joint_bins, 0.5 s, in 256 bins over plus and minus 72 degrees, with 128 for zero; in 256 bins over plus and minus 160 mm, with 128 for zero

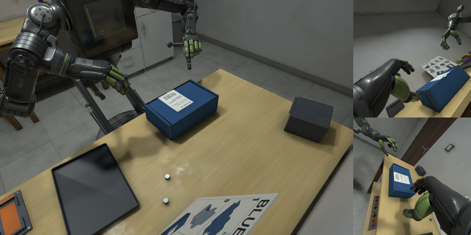R joints 40 43 -8 112 86 -89 -19, 453 -203 963, 13 22 -97, 48 84 26, 60, tips 15 9 124, 22 83 126, 4 84 125, -12 84 122, -28 83 111. L joints 6 70 -38 126 67 25 -13, 428 157 906, 68 -60 -42, -31 29 -91, 62, tips 15 -8 124, 24 -85 125, 6 -86 125, -10 -41 65, -21 -39 60. Torso joints 323. Base. Camera 965 -392 1327, -55 47 -70, 68 73 -5

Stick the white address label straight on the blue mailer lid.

124 132 132 135 128 129 134 165 128 128 128 128 128 128 128 128 128 128 128 128 128 131 127 128 128 128 128 128 128 128 167 128 128 128 128 128 128 128 128 128 128 128 128 128 128 128 128 128 128 128
